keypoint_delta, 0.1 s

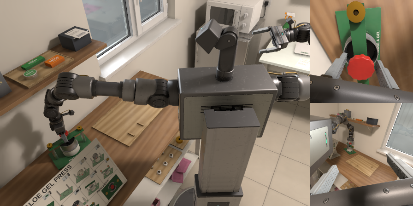R 472 599 1089, -99 15 -2, -8 -38 92, 110. L -586 1012 895, 0 100 0, 41 0 -91, 64. Base. Camera 1156, -5 66 75, 100 7 0

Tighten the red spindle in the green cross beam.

R500500500 L500499500503501502497501499 B500500500
